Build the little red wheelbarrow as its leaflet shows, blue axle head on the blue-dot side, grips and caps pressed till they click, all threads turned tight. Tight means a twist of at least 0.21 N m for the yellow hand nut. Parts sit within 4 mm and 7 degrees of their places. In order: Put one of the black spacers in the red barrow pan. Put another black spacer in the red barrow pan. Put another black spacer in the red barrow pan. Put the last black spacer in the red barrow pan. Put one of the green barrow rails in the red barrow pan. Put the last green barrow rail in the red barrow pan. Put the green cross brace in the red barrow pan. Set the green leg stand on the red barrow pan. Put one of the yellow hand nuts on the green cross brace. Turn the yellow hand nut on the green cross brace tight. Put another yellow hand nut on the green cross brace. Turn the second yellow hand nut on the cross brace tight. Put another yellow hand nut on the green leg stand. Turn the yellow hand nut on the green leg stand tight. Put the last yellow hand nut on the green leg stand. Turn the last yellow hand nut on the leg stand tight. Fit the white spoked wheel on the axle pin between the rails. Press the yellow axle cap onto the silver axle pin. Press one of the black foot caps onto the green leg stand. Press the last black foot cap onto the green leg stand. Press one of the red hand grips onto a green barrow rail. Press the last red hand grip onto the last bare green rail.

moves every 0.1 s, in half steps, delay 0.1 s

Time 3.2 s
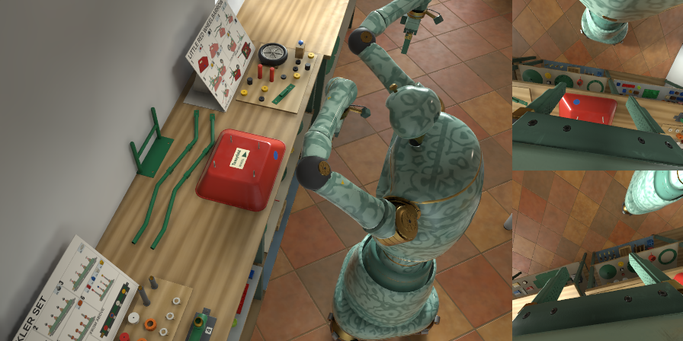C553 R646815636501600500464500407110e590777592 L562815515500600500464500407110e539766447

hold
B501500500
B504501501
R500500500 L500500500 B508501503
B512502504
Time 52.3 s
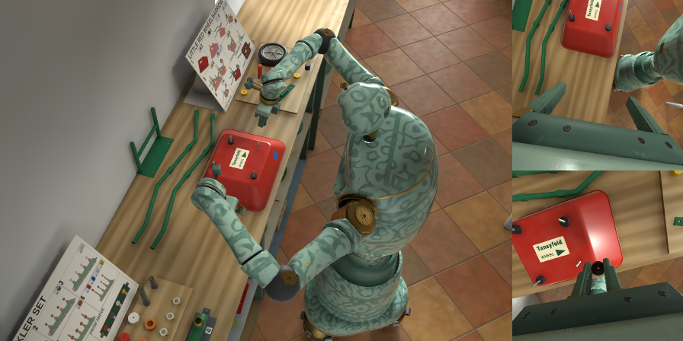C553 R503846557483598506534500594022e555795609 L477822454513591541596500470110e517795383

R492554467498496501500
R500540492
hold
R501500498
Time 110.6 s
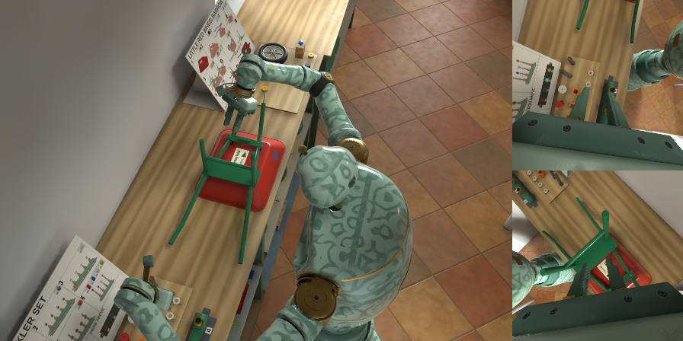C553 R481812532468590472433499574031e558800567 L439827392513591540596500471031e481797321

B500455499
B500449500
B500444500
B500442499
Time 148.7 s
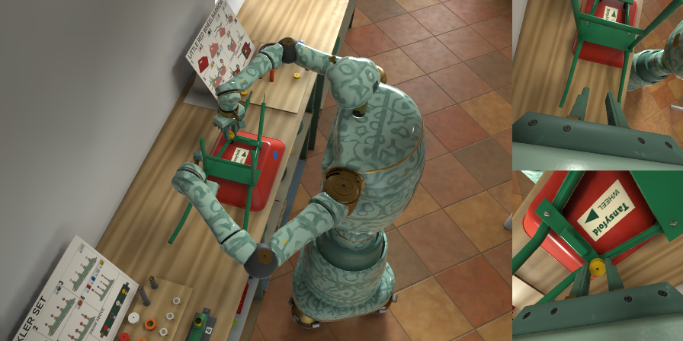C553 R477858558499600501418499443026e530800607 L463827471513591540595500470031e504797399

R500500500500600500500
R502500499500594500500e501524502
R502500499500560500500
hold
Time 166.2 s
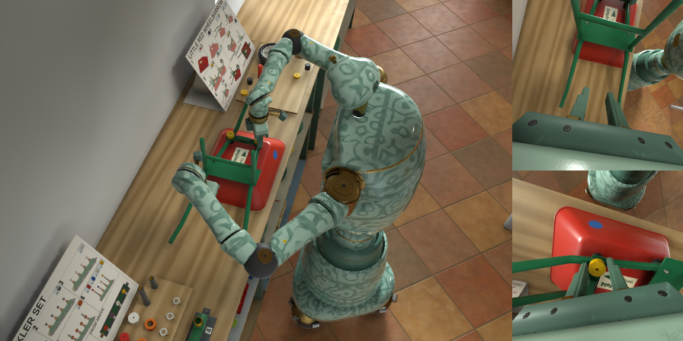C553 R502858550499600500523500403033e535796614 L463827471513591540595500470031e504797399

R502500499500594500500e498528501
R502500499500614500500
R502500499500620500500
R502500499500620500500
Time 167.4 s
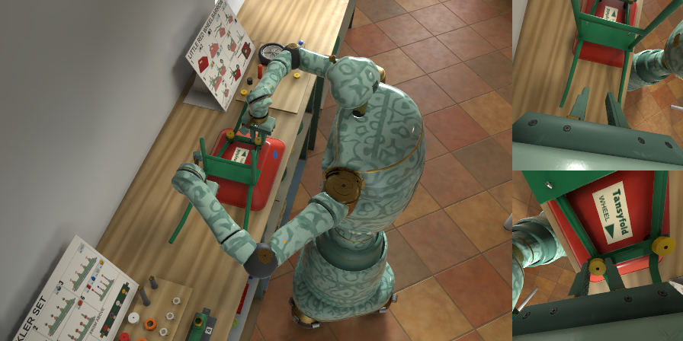C553 R502858550499600501419499558028e536815614 L463827471513591540595500470031e504797399

R501500498500526500500
hold
hold
R502500499500450500510
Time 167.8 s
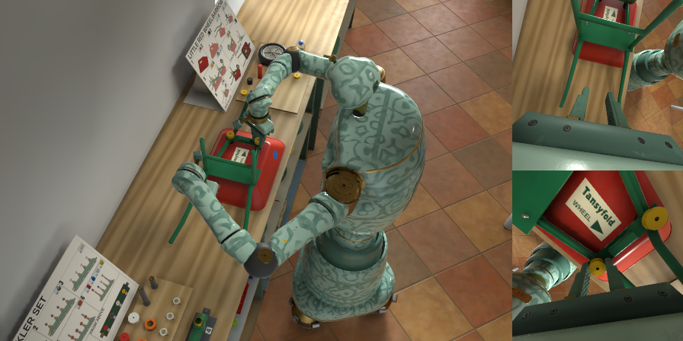C553 R502858550499600501433499575028e536816613 L463827471513591540595500470031e504797400

R500498500500400500505e500478508
R500498500500380500500
R500498500500380500500
R502498501500382500500
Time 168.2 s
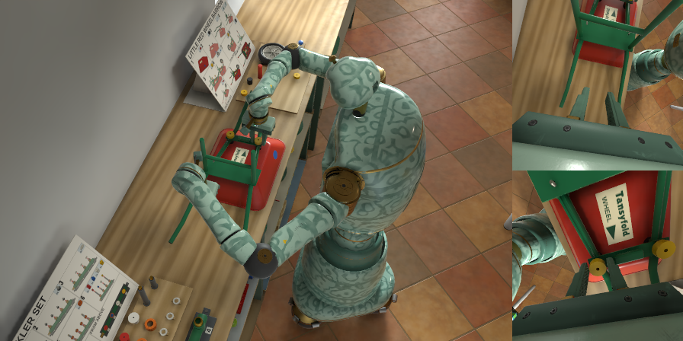C553 R502858550498600501401498515033e535809614 L463827471513591540595500470031e504797399

R502498499499382498500
R500498500499382498500e498474501
R500498500498382501500
R500500500498382501500
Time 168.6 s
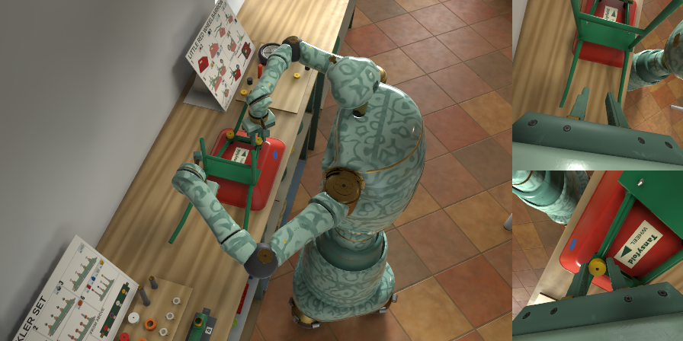C553 R502858550499600500426499433033e535803615 L463827471513591540595500470031e504798399

R502498499500382500500
R502498499500382500500
R502498499500392500500
R500500500500430500500
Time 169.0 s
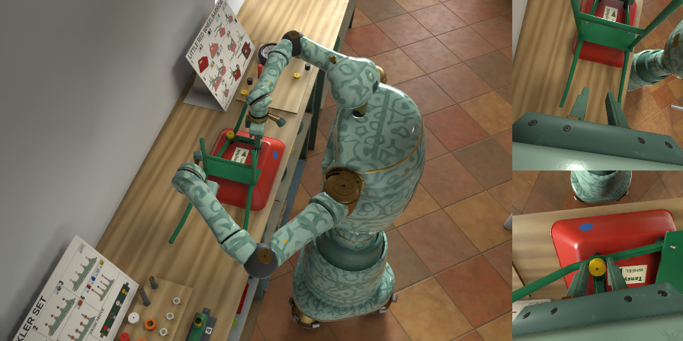C553 R502858550499600500504500400033e535796614 L463827471513591540595500470031e504797399

R500500500500482500467e500504500
R500498500500546500500
R502498501500594500500
R502498499500616500500
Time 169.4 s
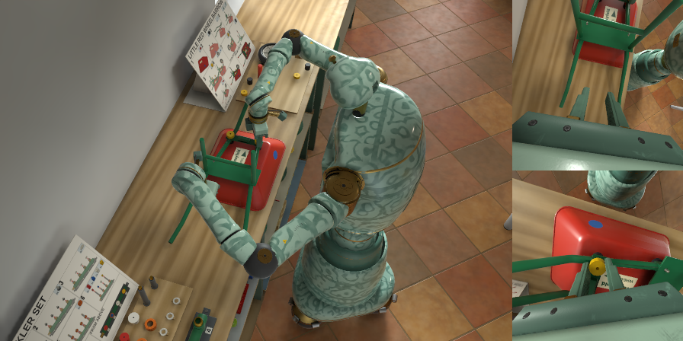C553 R502858550499600500501500400027e535798615 L463827471513591540595500470031e504797399

R502498499500620500500e501532502
R502498499500620500500
R502498499500620500500
R502500499500618500500
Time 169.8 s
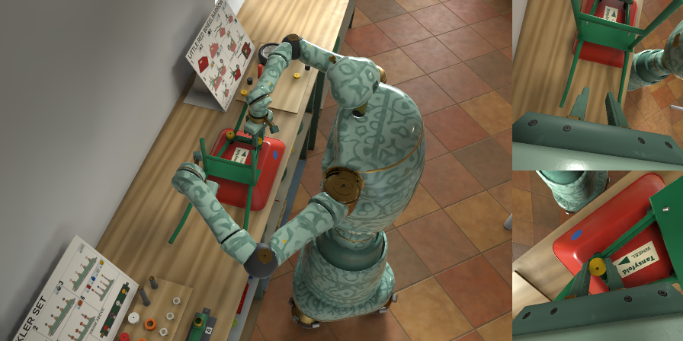C553 R502858550499600500423499436027e535804615 L463827471513591540595500470031e504797399

R502500499500618500500e502536499
R502500499500618500500
R502500499500618500500
R502500499500618500500e501538496
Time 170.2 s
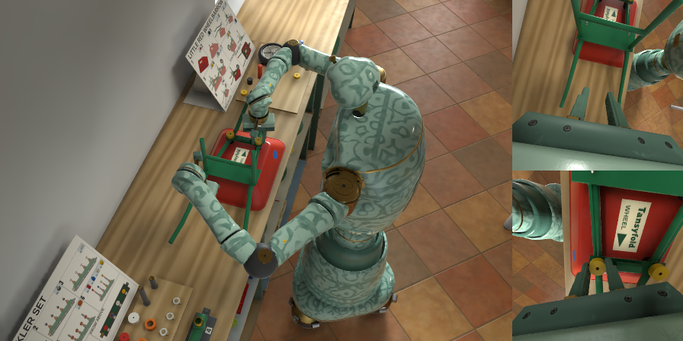C553 R502858550499600500402499519027e536811614 L463827471513591540595500470031e504797399

R500500500500610500500
R500500500500570500500
R500500500498518501510
R500500500498456501506
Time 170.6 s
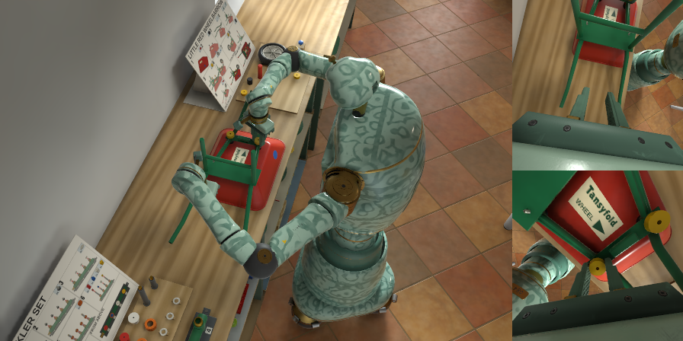C553 R502858550499600500432499573027e536816614 L463827471513591540595500470031e504797399

R500500500500406500500
R502498499500384500500e499468502
R502498499500382500500
R502498499500382500500
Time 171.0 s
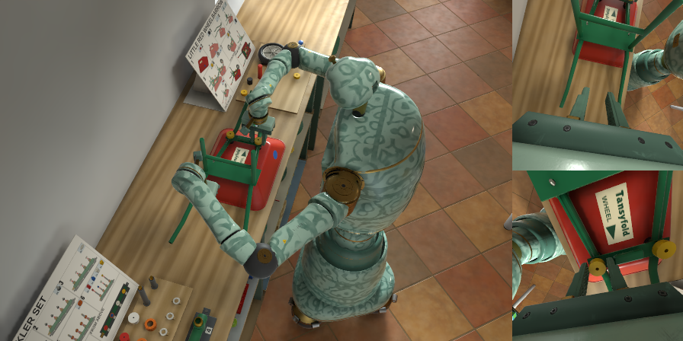C553 R502858550499600500401499515033e536809614 L463827471513591540595500470031e504797399

R500498500498382501500
R500498500498382501500e501474504
R502498499500382500500
R502498499500382500500
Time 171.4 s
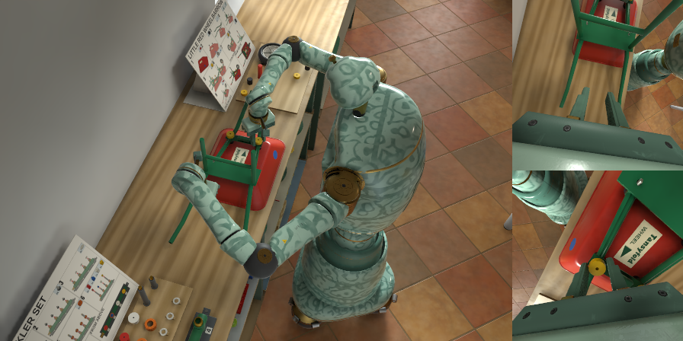C553 R502858550498600500426499433033e536802615 L463827471513591540595500470031e504797399

R500498500500382500500
R500500500500382500500
R502500499500390500500e499480498
R502498499500430500500
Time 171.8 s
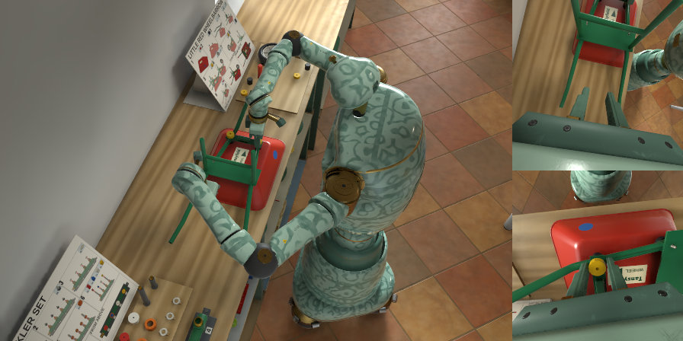C553 R502858550498600500503500400033e535796614 L463827471513591540595500470031e504797399

R502498499500482500467
R500500500500546500500
R501500502500594500500
R502500499500614500500
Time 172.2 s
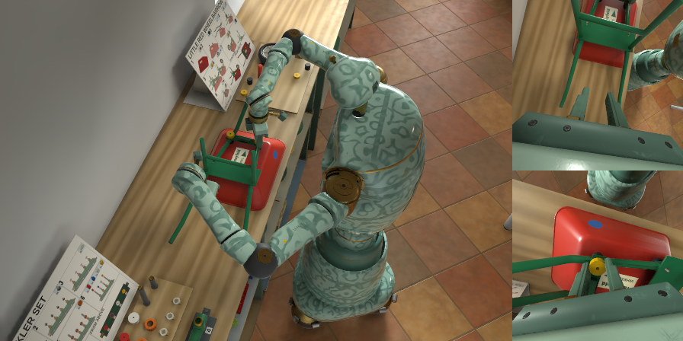C553 R502858550498600500501500400027e535797615 L463827471513591540595500470031e504797399

R502500499500620500500e501534502
R502500499500620500500
R500500500500620500500
R500500500500618500500
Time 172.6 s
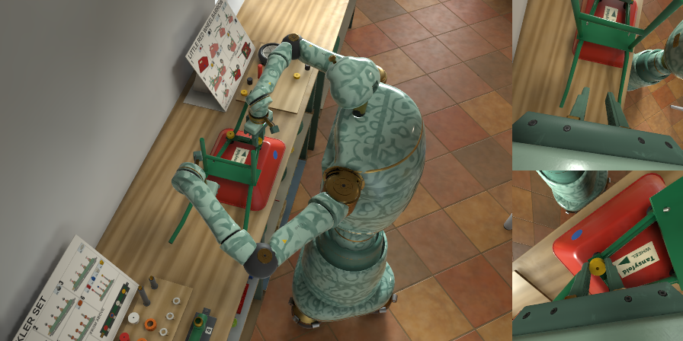C553 R502858550498600500423499436026e535804615 L463827471513591540595500470031e504797399

R500500500500618500500e502536499
R500500500500620500500
R502500499500620500500
R502500499500618500500
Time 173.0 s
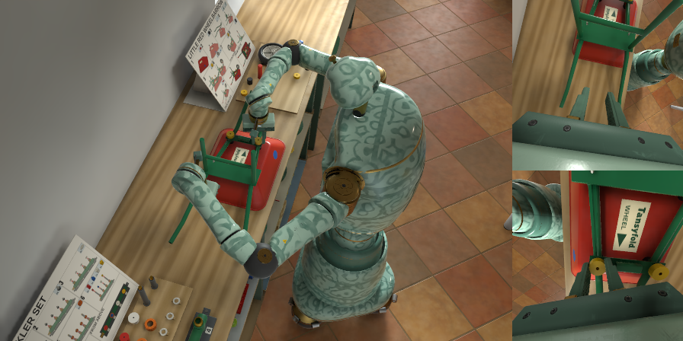C553 R502858550499600500402499519026e536811614 L463827471513591540595500470031e504797399

R502500499500608500500e503538497
R502500499500568500500
R502500499500524500500
hold
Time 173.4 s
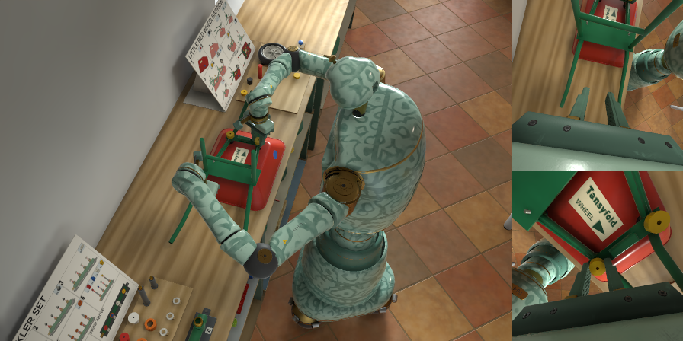C553 R502858550499600500432499574026e536816614 L463827471513591540595500470031e504797399

hold
R500500500500450500510
R500500500498402501507
R502500499498384501500
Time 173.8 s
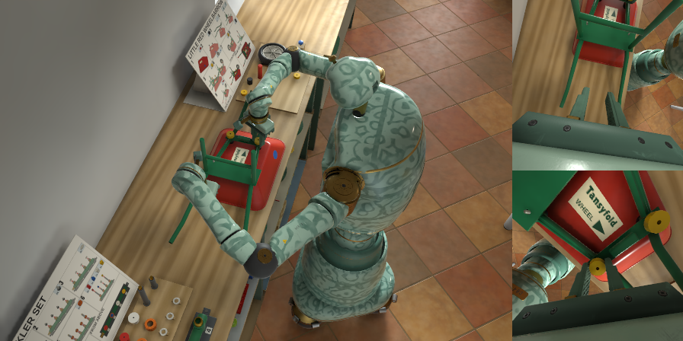C553 R502858550499600500417499555036e536812614 L463827471513591540595500470031e504797399

R502498499500382500500e499470504
R500498500500380500500
R500498500500380500500
R502498499500382500500
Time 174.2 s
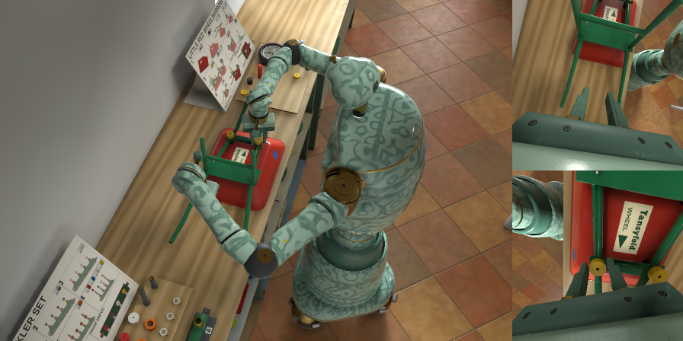C553 R502858550499600500405499470033e536805615 L463827471513591540595500470031e504797399

R502498499500384500500e498474499
R502498499500382500500
R500500500500382500500
R500498500500382500500
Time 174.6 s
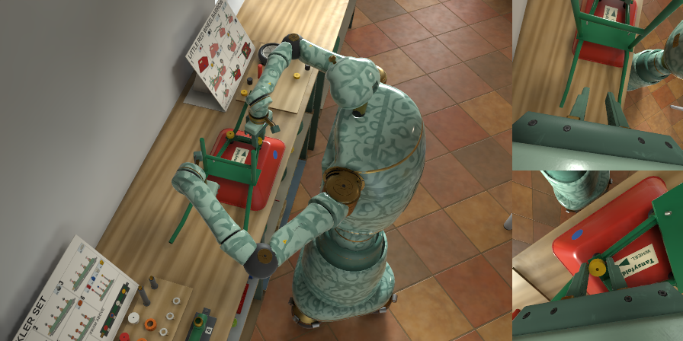C553 R502858550498600500462500408033e535799615 L463827471513591540595500470031e504797399

R502498501500390500500
R502498501500432500500
R500500500500482500467
R500500500500544500500e501516504
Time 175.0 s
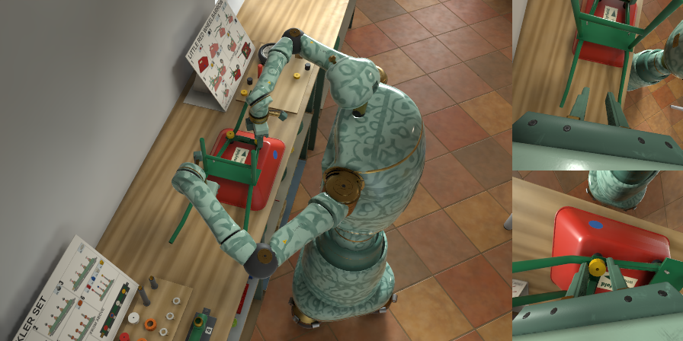C553 R502858550498600500524501403030e535795614 L463827471513591540595500470031e504797399

R500500500500594500500
R500500500500616500500
R500500500500618500500
R500500500500618500500e501536502
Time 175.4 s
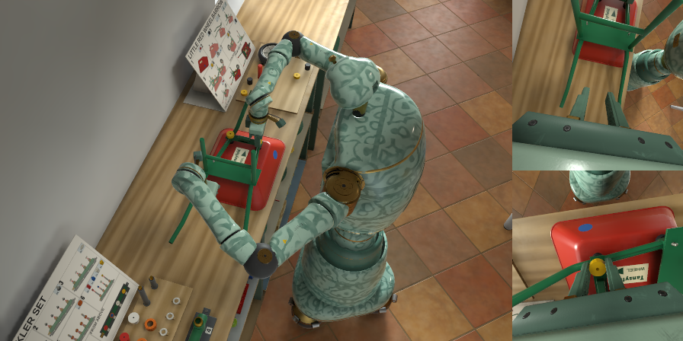C553 R502858550499600500458500409028e535800615 L463827471513591540595500470031e504797399

R500500500500618500500
R500500500500618500500
R502500499500618500500
R502500499500618500500
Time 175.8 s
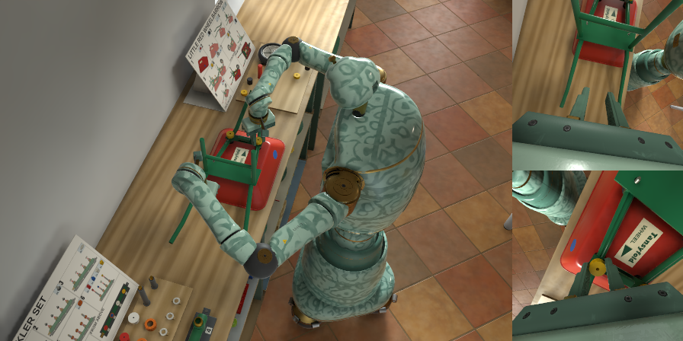C553 R502858550499600500403499475028e535807615 L463827471513591540595500470031e504797399

R502500499500618500500e501538496
R502500499500618500500
R502500499500612500500
R502500499500570500500
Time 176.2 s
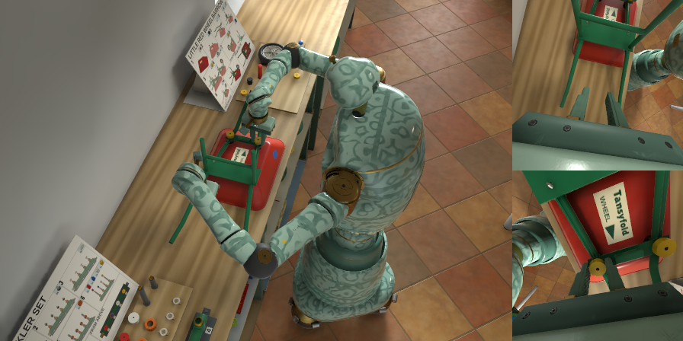C553 R502858550499600500418499558028e536814614 L463827471513591540595500470031e504797399

R502500499500518500510
R502500499498456501505
R502500499498406501500e499478502
R502498499500384500500
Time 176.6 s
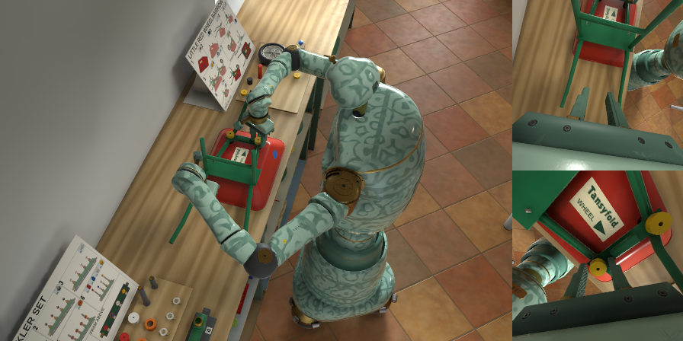C553 R502859550499600500416499555033e536812614 L463827471513591540595500470031e504797400

R502498499500382500500
R500498500500382500500e499470502
R500498500498382501500
R502498499498382501500
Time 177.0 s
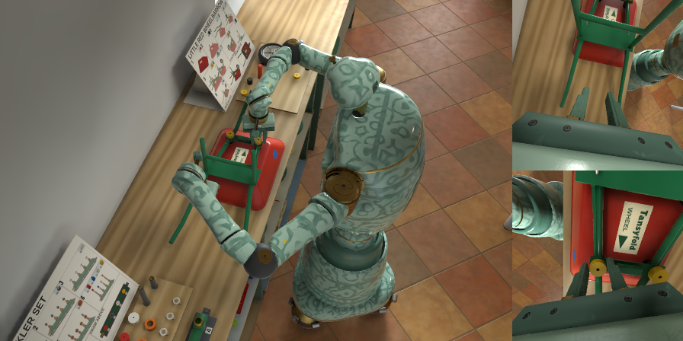C553 R502858550499600500404499471033e535805615 L463827471513591540595500470031e504797399

R502498499500382500500
R502498499500382500500
R500498500500382500500e499476498
R500500500500382500500
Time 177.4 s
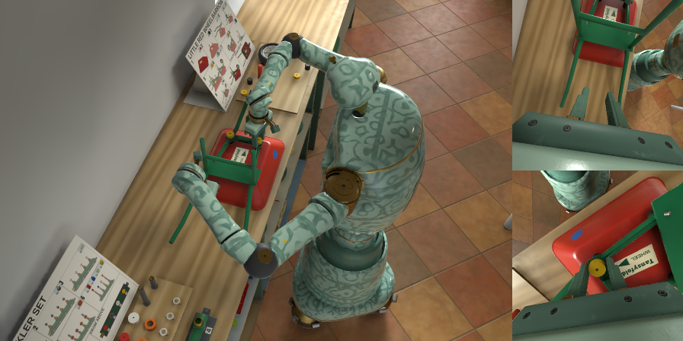C553 R502858550499600500462499407033e535799615 L463827471513591540595500470031e504797399

R502500499500390500500
R502498499500430500500
R502498499500484500467
R501498502500546500500
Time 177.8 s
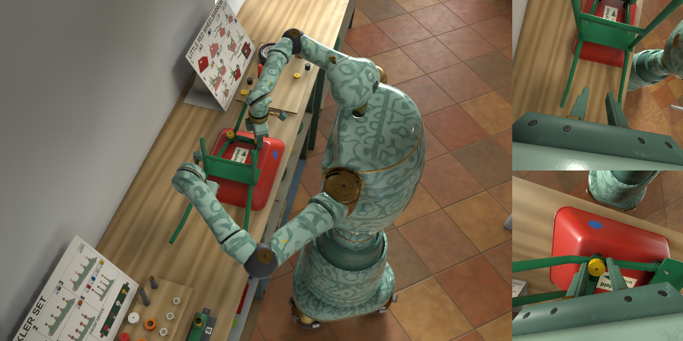C553 R502858550499600500524500403032e535795614 L463827471513591540595500470031e504797399

R500500500500594500500
R500500500500614500500e501532504
R500500500500618500500
R500500500500620500500
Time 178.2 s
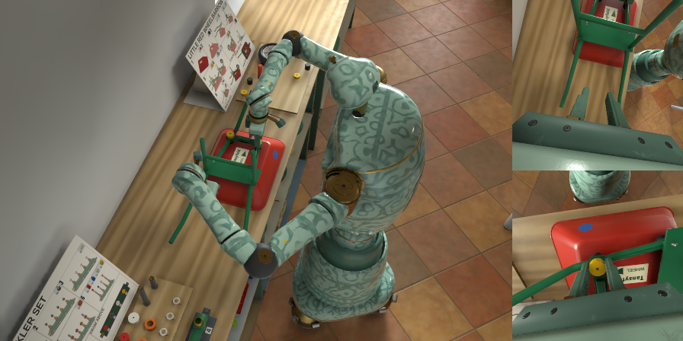C553 R502858550499600500459500409028e535801615 L463827471513591540595500470031e504797399

R500500500500620500500
R500500500500618500500e500534500
R502500499500618500500
R502500499500618500500
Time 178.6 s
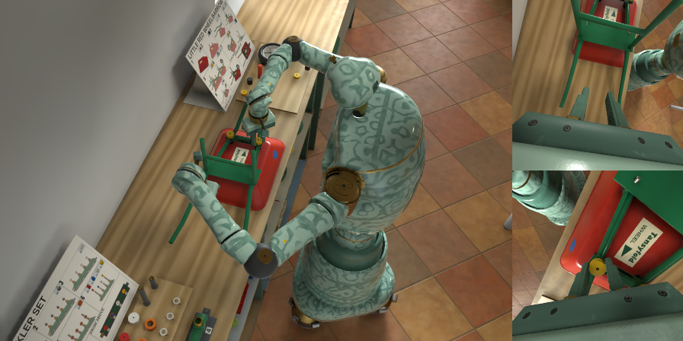C553 R502858550499600500403499475028e535807615 L463827471513591540595500470031e504798399

R502500499500618500500
R502500499500618500500e503538495
R502500499500610500500
R502500499500570500500
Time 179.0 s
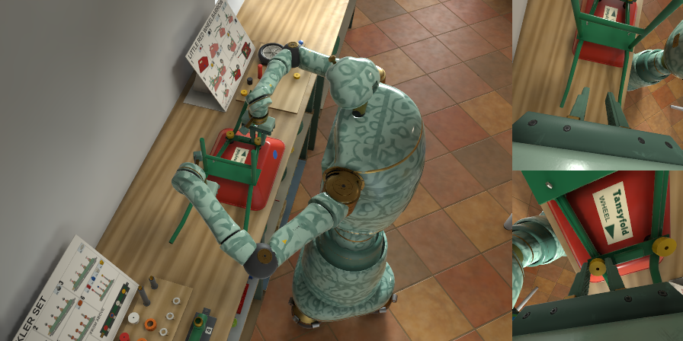C553 R502858550499600500419499558028e536814614 L463827471513591540595500470031e504797399

hold
hold
hold
R502500499500450500510
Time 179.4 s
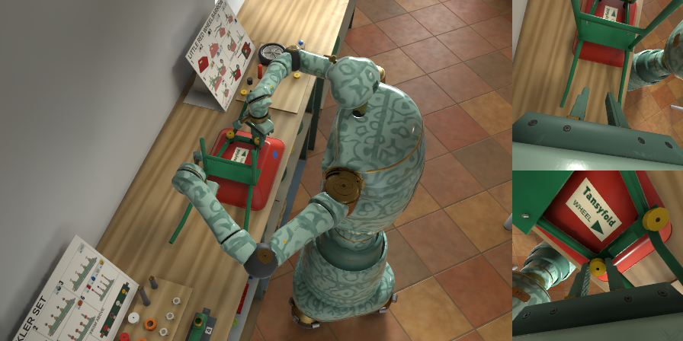C553 R502858550499600500432499574028e536815614 L463827471513591540595500470031e504797399

R502500499500400500505e499476504
R502500499500382500500
R502500499500380500500
R502500499500382500500
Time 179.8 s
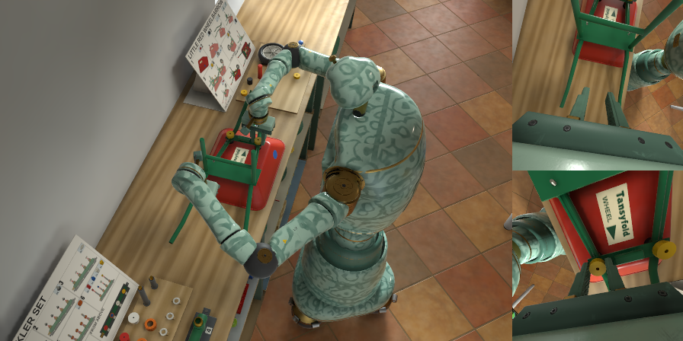C553 R502858550498600500401498514028e536808615 L463827471513591540595500470031e504797399

R500498500500382500500e499470502
R500496500500382500500
R500498500498382501500
R502498499500382500500
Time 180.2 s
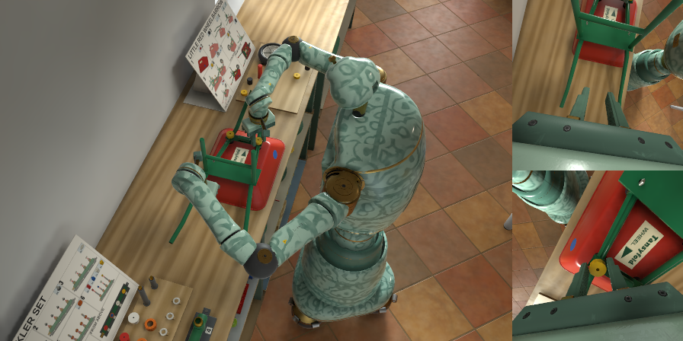C553 R502858550498600500426499432033e535802615 L463827471513591540595500470031e504797399

R502498501500382500500
R500498500500382500500e499480496
R500500500500390500500
R500500500500430500500
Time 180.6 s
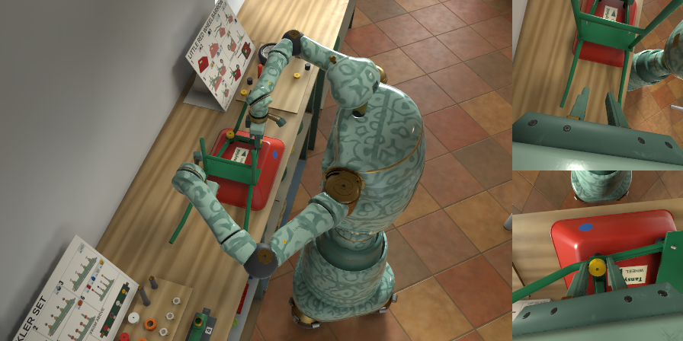C553 R502858550498600500505500400033e535796615 L463827471513591540595500470031e504797399

R502498499500484500467
R502498499500546500500
R502498499500594500500
R502498499500616500500
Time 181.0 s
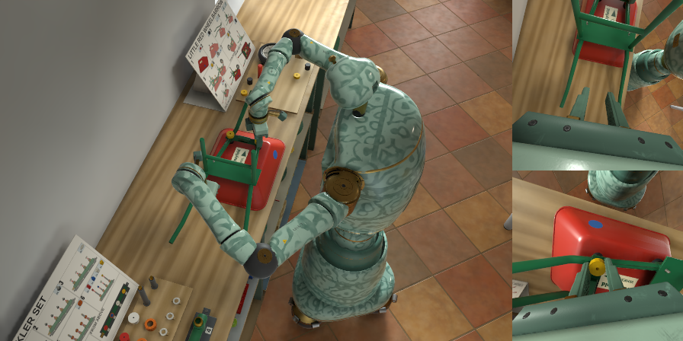C553 R502858550498600500501500400026e535797615 L463827471513591540595500470031e504797399

R502498499500618500500
R502498499500620500500e501534502
R502498499500618500500
R502498499500618500500
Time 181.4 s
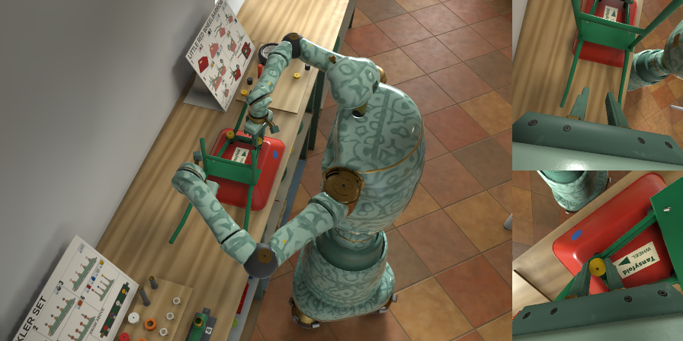C553 R502859550498600500424499436026e536804615 L463827471513591540595500470031e504797399

R502498499500618500500
R502498499500618500500e501536498
R502498499500618500500
R502498499500620500500
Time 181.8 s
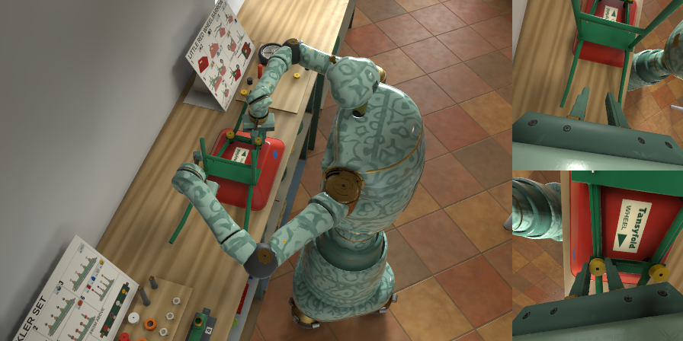C553 R502859551499600501402499518026e536810615 L463827471513591540595500470031e504797399

R501498498500610500500
R501498498500570500500
R501498498498516501510
R501498498498454501507
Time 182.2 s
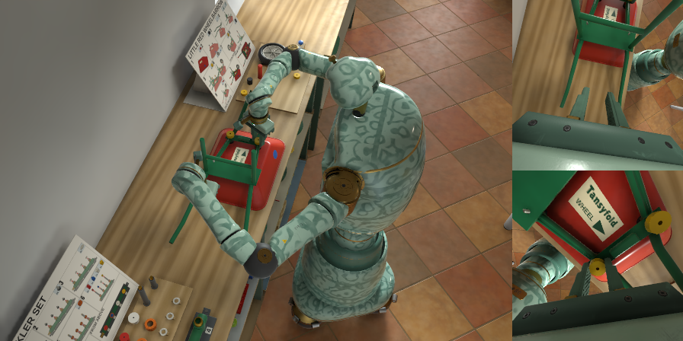C553 R502859551499600500432499573027e536814614 L463827471513591540595500470031e504797399

R502500499500406500500e499478504
R501500502500386500500
R501500502500382500500
R500498500500382500500
